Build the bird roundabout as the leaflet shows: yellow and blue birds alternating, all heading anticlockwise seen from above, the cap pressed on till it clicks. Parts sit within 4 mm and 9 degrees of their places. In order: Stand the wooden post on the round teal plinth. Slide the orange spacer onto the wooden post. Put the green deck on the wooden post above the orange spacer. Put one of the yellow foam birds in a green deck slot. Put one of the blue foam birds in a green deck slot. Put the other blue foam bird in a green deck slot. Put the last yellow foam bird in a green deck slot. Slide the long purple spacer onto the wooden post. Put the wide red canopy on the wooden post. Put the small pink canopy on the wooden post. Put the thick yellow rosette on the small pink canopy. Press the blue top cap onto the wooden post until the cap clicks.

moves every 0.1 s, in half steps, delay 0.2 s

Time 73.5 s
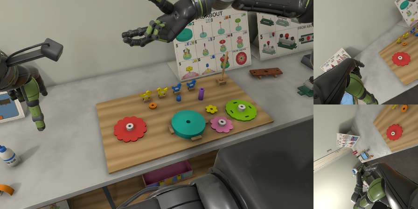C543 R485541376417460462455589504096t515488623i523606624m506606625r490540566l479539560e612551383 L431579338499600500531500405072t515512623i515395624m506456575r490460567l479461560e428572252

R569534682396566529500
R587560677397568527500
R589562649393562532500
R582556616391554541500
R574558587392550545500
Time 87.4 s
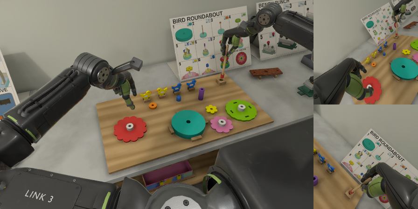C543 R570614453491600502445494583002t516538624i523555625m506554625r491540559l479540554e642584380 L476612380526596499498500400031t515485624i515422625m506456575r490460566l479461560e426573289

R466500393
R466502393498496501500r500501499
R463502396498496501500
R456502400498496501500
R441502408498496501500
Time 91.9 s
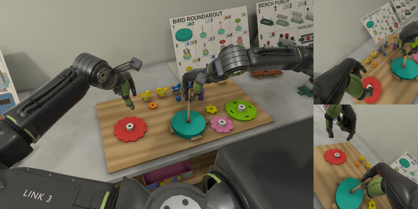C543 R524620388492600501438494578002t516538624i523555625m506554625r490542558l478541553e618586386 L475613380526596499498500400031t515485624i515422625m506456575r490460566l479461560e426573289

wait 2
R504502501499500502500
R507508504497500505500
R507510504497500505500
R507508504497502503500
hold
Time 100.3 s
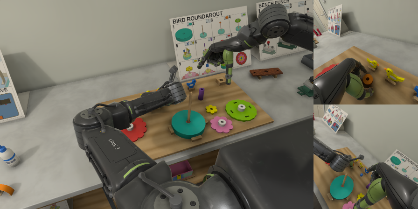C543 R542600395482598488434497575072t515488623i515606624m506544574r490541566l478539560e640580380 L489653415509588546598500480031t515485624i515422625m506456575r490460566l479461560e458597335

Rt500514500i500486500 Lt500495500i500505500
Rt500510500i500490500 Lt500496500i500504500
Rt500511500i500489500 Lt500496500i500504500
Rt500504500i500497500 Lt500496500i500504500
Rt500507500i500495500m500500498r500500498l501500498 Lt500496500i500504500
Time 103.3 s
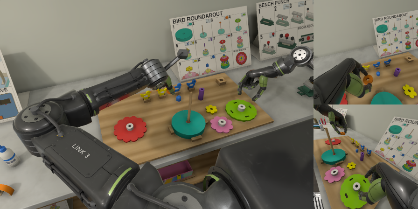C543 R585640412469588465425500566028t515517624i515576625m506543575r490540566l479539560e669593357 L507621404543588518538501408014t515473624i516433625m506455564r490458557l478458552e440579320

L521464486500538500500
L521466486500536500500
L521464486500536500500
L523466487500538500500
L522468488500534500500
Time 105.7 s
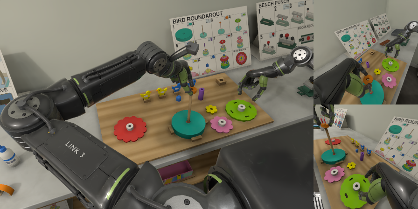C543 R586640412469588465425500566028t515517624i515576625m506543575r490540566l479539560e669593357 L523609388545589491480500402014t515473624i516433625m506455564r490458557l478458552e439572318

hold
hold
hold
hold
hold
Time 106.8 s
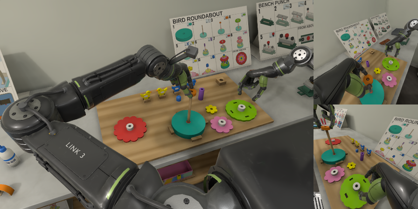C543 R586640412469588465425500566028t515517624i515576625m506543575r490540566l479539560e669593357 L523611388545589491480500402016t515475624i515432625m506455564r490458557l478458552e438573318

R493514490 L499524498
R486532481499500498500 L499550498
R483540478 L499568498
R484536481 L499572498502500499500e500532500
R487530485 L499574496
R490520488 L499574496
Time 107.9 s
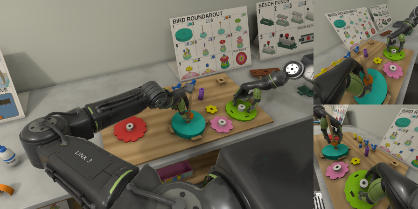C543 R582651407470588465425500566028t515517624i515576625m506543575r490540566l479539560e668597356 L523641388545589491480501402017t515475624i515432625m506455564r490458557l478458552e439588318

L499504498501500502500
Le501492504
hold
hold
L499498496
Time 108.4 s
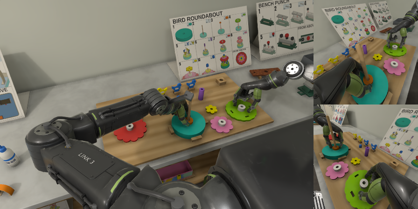C543 R582651407470588465425500566028t515517624i515576625m506543575r490540566l479539560e668597356 L523647388545589491480501402017t515475624i515432625m506455564r490458557l478458552e440591319

Rt500505500i500495500 Lt500495499i500506499
Lt500498500i500502500
Ri500495500 Lt500501500i500499500
Rt500503500i500495500 Lt500503500i500497500
Rt500503500i500495500 Lt500504500i500496500
Rt500503500i500495500
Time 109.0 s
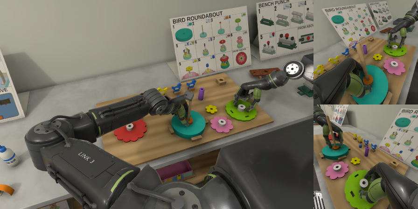C543 R582651407470588465425500566021t515522624i515572625m506543574r490540566l479539560e668597356 L523647388545589491480501402018t515476624i515431625m506455564r490458557l478458552e440590319

Rt500503500i500495500 Lm500501504r500500502l501502502
Rt500503500i500495500 Lt500501500i500499500m500501507l500501503
Rt500501500i500499500 L499498498i500499500m500501507r500502506l500500504
Rt500503500i501496499m500500499r500500499l500500499 Lt500501500m500500505l500500503
Rt500508498i501491497m500500497r500500497l500500497 Lr500501504l500500503
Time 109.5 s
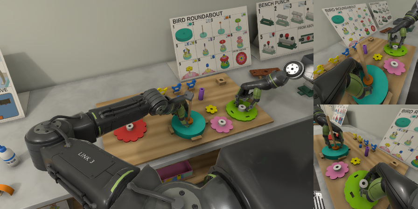C543 R582651407470588465425500566014t516525624i515566626m506543574r490540566l479539560e668597356 L523647388545589491480501402023t515480624i515427625m506456569r490458559l478460554e440590319

Rl501500497 Lm500500502r500500502
R499494498t500509498i501491498m500500497r500500497 L498494499r500500502
R498478499m500500497r500500497l501501497 L489478499
R492458500m500500497r500500497 L478462504r500500501l501501501
R470448504m500500497r500500497l500500498 L464460514500494500500
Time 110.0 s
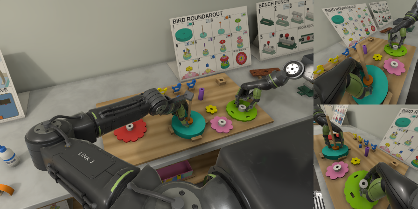C543 R582651407470588464425501566013t515526624i515564625m506543571r490540563l479539557e668597356 L523646388545589491480501402024t515481624i515426626m506457574r490460565l478459558e440590319

R447446511t501509498m500500497r500500497l500500498e472494535 L450468529501488502500
R425444515500498500500 L434478545501480504500l500501501
R414440520m500500497r500501497l500501498 L424486556499474504500e498484499
R412438518 L419488560500472506500e501482504
R412438518 L419488560500472506500
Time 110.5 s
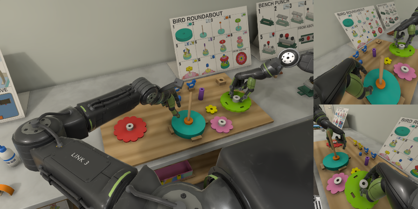C543 R571638410470588464424500565012t515526624i516563625m507544567r490540559l479540553e663595363 L512638395544590496489501401024t515481624i515426626m506457574r490460566l479461559e437585316

R414438518t502508499m500501498r499501499l500501499 L421488559500472506500
R413438514502498501500 L422486561502472506500
R412438504 L422488561502472508500
R414438489r500502499 L424490556500474508500
R417440471500500500500 L440490546500480506500e517492524
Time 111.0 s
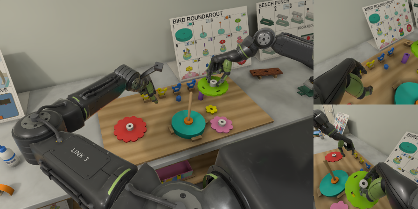C543 R547622415470589464424500565012t516527624i516563625m507545563r490542556l478541551e645593377 L490636412539592506515500401024t515481624i515426626m506457574r490460566l478461560e438582318

R424444459 L457492533501484504500e513490517
R439454459 L478494517
R456468469501498502500
R477482484
hold
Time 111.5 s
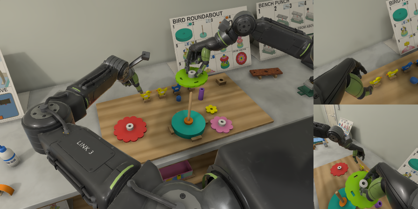C543 R526607408471589465424500564012t516527624i516563625m507545563r490543556l478542551e629586384 L475634424534593512531501405024t515481624i515426626m506457574r490460566l478461560e442581323

hold
hold
hold
hold
hold
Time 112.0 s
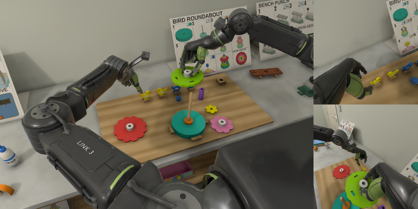C543 R523605406470589464423500564011t516527624i516563625m507545563r490543556l478542551e626586385 L475634424534593512531501405024t515481624i515426626m506457574r490460566l478461560e442581323

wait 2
L502498499
R503498497
L504498499
Rt500509498i501491498
hold
R501498496
R502498479499500498500e506494498
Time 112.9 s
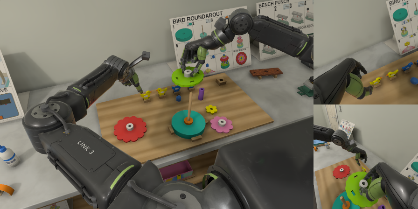C543 R523605406470589464423500564011t516528624i515562625m507545563r490543556l478542551e627586385 L475634424534593512531501405024t515481624i515426626m506457574r490460566l478461560e442581323

R505500457499502496500e512488499 L501496498
R506500438497504497500
R507502429
R506496438499502498500
R506502453
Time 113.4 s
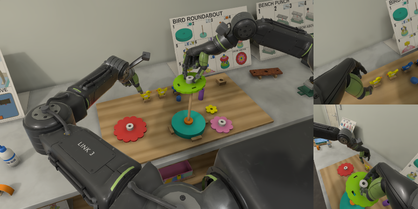C543 R524606396471589464424502565010t515528624i515562626m507545563r490543556l478542551e629584384 L475634424534593512531501405024t515481624i515426626m506457574r490460566l478461560e442582323

R503506474498500499500
R502508491
R501508498
R501508498
R501510498
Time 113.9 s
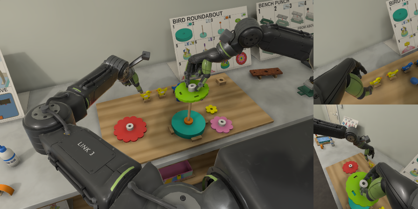C543 R525607388472589463425504566010t515528624i515562626m507545563r490543556l478542551e631584384 L475634424534593512531501405024t515481624i515426626m506457574r490460566l478461560e442581323

R501510498
R501508498
hold
hold
Rt502509498
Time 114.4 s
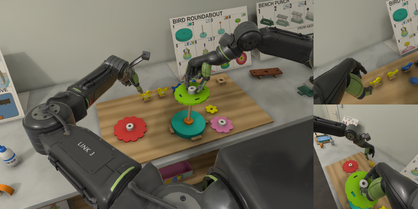C543 R525610388472589463425504566011t515528624i515563626m507545563r490543556l478542551e632586383 L475634424534593512531501405024t515481624i515426626m506457574r490460566l478461560e442581323

hold
hold
R501522498 Lt500490500i500505500
R499548498 L501500498500498500500
R501564498 L508516500t500496500i500505500
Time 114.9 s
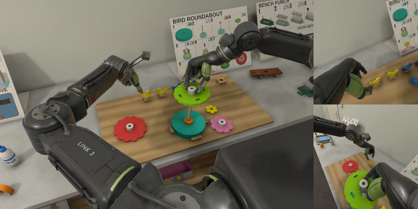C543 R525610388472589463425503566012t516527625i515564626m507545563r490543556l478542551e632586383 L475634424534593512531501405024t515480624i515426626m506457574r490460566l478461560e442581323

R502568499 L515534500500498500500t500497500i500506500
R502570499 L517540501500498500500t500501500i500501500
R502570499e502530491 L515538502t500495499i500505499m500500499r500500499l501500499
R501570498e502526491 L513530501t500501500i500501500m500499500r500500501l501500500
R501566498 L511520501t500497499i500505499m500500499r500500499l500500499
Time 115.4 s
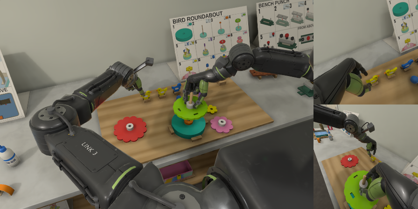C543 R525628388472589463425504566013t516527625i515564626m507545563r490543556l478542551e633595382 L478642425534593512533501406012t515472624i515433626m506457574r490460566l478461560e443584324

R501552498 L506510500t501493498i501508498m500500497r500500497l500500498
R501532498 Li501508498l501500497
R501514498 Lm500500497r500500497l501499497
Lt499504501i499496501m500500503r500500503l500500502
Lt499507502i499493502m500500502r500500502l500500503
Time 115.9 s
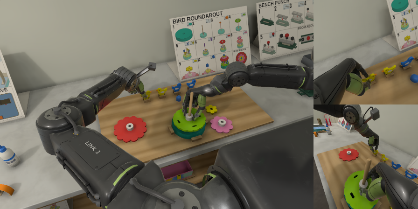C543 R525642388472588463425504566013t516526625i515564626m507545563r490543556l478542551e634601380 L480646425534593512533501406000t516465622i516442623m506456571r490460563l479461557e445586326

L501498498t499506502m500500502r500500502l500500502
Lm500500502r500500501l500500501
hold
hold
hold
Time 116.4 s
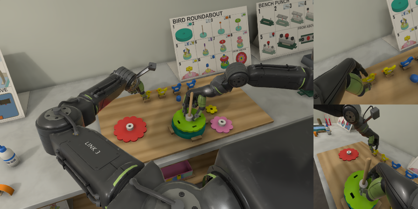C543 R525642389472589463425504566013t516526625i515564626m507545563r490543556l478542551e634601379 L480646425534593512533501406010t515471624i516436625m507457574r490460565l479461559e445586325

Rt500509498i501491498 Lt500497500i500502500
Rt500504499i501496499 Lt500494500i500505500
Rt500499500i500501500
Rt501497500i500502500 Lt500495500i500505500
Rt500496500i499504500 Lt500496500i500505500
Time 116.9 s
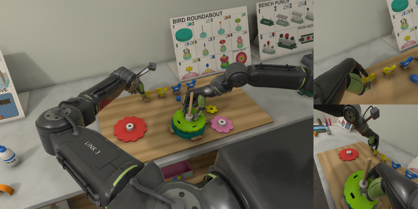C543 R525642389472589463425504566014t516526625i515564626m507545563r490543556l478542551e634601379 L480646425534593512533501406004t515467624i516439626m507457575r490460566l479461559e445586325

Rt500493499i500510499m500499503r500499502l500499501 Lt500496500i501505500
Rt500497500m500501505r500498506l501498505 Lt500496500i501506500
Rt499499500i500508499m500498507r500499504l500499504 Lt500499500i500502500
Ri500501500m500499507r500497504l500499503 Lt501495498i501506498m500500499r500500499l500500499
Rt499504500i500498500m499500506r500499506l500499505 Lt501491497i501509496m500500497r500500497l501500497
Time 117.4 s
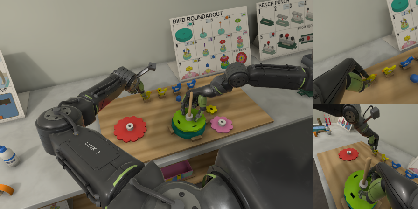C543 R525642388472589463425504566025t516520624i515574625m507545567r490542560l479540554e634601379 L480645425534593513533501406000t515463625i516444626m507457575r490460566l479461559e445586325

Rt500508499i500493500m500501502r500499503l501499503 Lt501491497
Rt501509498i501492499m500500497r500501498l501501498 Lt501490497i502509497m500500497r500500497l501499497
Rt500503499i500496499r500500497l501501497 Lm500500497r500500497
R505484503t499495501i499503501m499500500r500500499l501500500 L501486498m500500497r500500497l500500498
R510466512t499493501m500500502r500501503l500500503 L501472498m500500497r500500497l500500498
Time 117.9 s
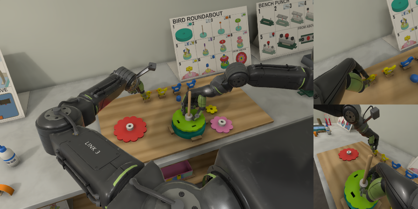C543 R525642389472589463425504566013t516528623i516568625m507543571r490540562l479540556e634601379 L480646425534593512533501406000t515462624i516445626m507456571r490460562l479461556e445586325

R516460529502504499500 L507462481
R521468546501510498500t500498500m500500502r500500502l500500502 L517462458m500500497r500499497l500499498
R523478566503518497500m500500502r500499501 L527468432e468478461
R524490585505524496500m500500502r500499501 L536478413m500500497l500499498e467484455
R526498592505526496500 L542484403r499499499e468490453
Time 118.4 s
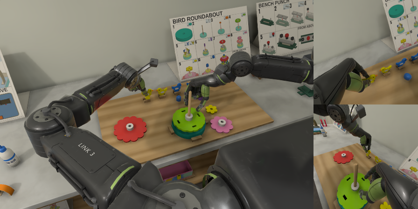C543 R529635397471589465428504570022t515521624i515573626m506543573r490541565l479539559e636598380 L482638419534593513533501406000t515461624i517445626m507456566r491459558l479460553e442583322

R526498594505528496500 L543486403e473492456
R527498596507528494500 L551486409m500499498r499499499l500499499
R525496597507528494500 L564486418
R524498593505528496500e480488510 L579488432498502501500
R526498592507528496500 L590488444
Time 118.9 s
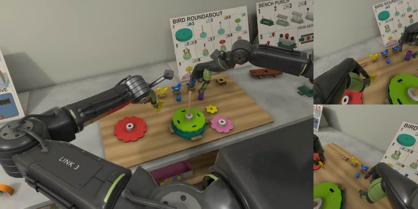C543 R535634423467592477448503585022t515521624i515573626m506543574r490540566l479539559e635595381 L494634394534593513533501406000t515461624i517445626m507456563r490458556l478458551e434580310

R522498579507524496500 L596486450
R517498560505518496500 L595486453e534500555
R509498533504510499500 L580488459500502500500e537498552
R503496510502504499500 L560490469e530494541
L536494480e517498524
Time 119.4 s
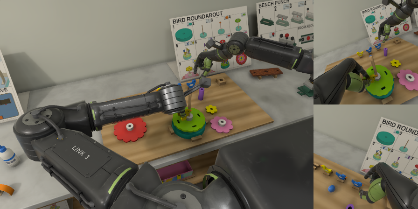C543 R541634445467594488467500594022t515521624i515573626m506543574r490540566l479539559e629593383 L519631380533593512532501405000t515461624i517445626m507455562r490458556l478458551e439581319

R499496496
hold
R499502498
hold
Lt503492497r500499500
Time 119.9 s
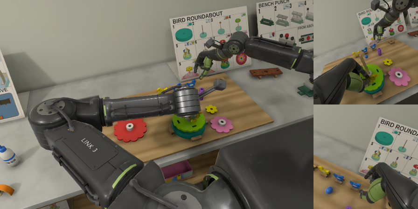C543 R541635445467594489468500595022t515521624i515573626m506543574r490540566l479539559e628593383 L525630377533593512532501405000t515461624i517445626m507455562r490458556l478458551e444581325

hold
hold
hold
hold
hold
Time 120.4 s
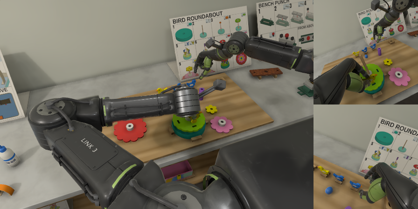C543 R541635445467594489468500595022t515521624i515573626m506543574r490540566l479539559e628593383 L525630377533593512532501405000t516461624i517445626m507455562r490457556l478458551e444581325

R499496498 L501498498
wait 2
R493516498t500502500i500495499 L503506497504494499500
R487534499t500505500i500493499 L506516498508486500500
R486544496i500494500 L504520499509484502500
R486540496t500504500i500496500 L503518497507486502500
R490530494t500504500 L503510497505492503500
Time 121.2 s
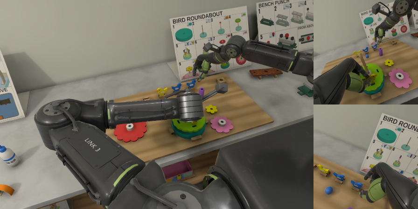C543 R539639446467594488468500595016t515524624i515567625m506543574r490540566l479539559e627595383 L525633377532593518538504408000t516462624i517445626m507455562r490457556l478458551e445583326

R492520494t501500500 L501506498502498501500
R495508495t501504499i501494499m500500499r500500499l500500499 L501504498
R497502497t500502500i500499500m500501500r500500501l500500501
Rt500503499i500497499r499500500l500499500 L501500496
R501498498t499500501i499502501r500500501l500500501 L500500494t501492498
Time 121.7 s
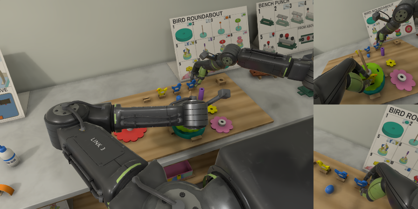C543 R537646445467594489468500595009t516529624i516562625m506543573r490540565l479539559e625598383 L526635377530593522542507410000t516462624i517445626m507455562r490457556l478458551e447586329

L502500493
hold
L499500498
L498502501500502500500
L496504501500504500500
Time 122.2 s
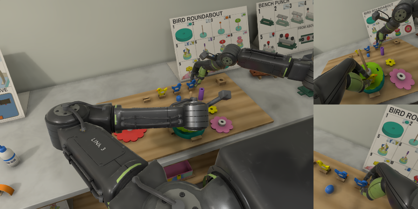C543 R537646445467594489468500595010t515529625i515564626m507544574r490540566l478539560e625599383 L526636377531593522542507410000t516462624i517445626m507455562r490457556l478458551e448587329

L498506499500504500500
hold
L499500498500502500500
hold
hold
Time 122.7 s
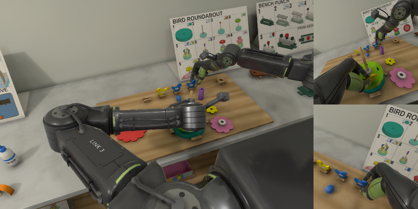C543 R537646445467594489468500595010t515529625i515564626m507544574r490540566l478539560e625599383 L526637377531593521540507409000t516462624i517445626m507455562r490457556l478458551e447588328

Rt500507500i501493500 Lt501494498i501507497
Lt500498499i500503499
Rt500507499i501492499 Lt500501500i500499500
Rt500506499i501493499 Lt500503500i500497500
Rt500505500i501494500 Lt500505500i500495500
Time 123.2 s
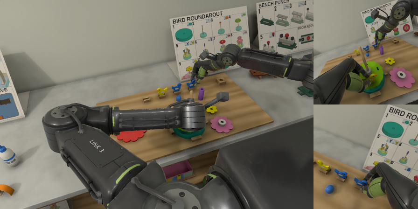C543 R537646445467594489468500595001t515535625i516558626m507544574r490540566l478539560e625599383 L526637377531593520539507408000t516462624i517445626m507455562r490457556l478458551e446587327

Rt500501499i500498499 Lt500509500i499491500m500501505r500500503l500502504
Rt501505498i501494497m500500499r500500498l501500498 Lt499506500i498493500m500501504r500501504l500501503
Rt501508496i501492496m500500497r500500497l501500497 Lm500501507r500502507l501502505
Rt501508497r500500497 Lm500500504r500501504l501501503
Rt501508498m500500497r500500497l501500497 Lr500499503
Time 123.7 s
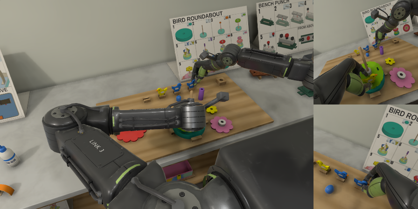C543 R537646445467594489468500595000t515537624i516554625m507544573r490540565l479539559e625598383 L526637377531593520539507408010t515471624i516436626m507456567r490458559l478460554e446587327

R499494498m500500497r500500497 L499496498i500501500m500500502r500500502l500500502
R499482498m500500497r500500497l500500498 L494478493r500500502
R499468496500498500500m500500497r500500497l500500498 L486462494m499500502l500500502e484472488
R499462488501490502500 L475460507m499500502r500501501e481464483
R498464478501480502500m500500497r500501497l500501498 L466466526500502500500m500500502r500501501l501500501
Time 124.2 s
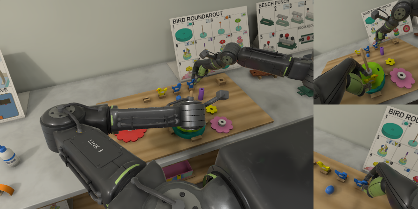C543 R537644445467594489468500595000t515538624i516554625m507544568r491540560l479539555e625598383 L525634376531593520539507408010t515471624i515435626m507457571r490459564l478461558e446587327

R497476468500470500500 L454476552498502499500m500500502r500501501l501500501
R497486461500464500500m500500497l500501498 L446486573498504499500
R497492459500462500500r499501499e510498497 L442490583498504499500
R495490460500460500500e504496499 L446490583498504501500
R494488458500460500500 L460488586498504501500
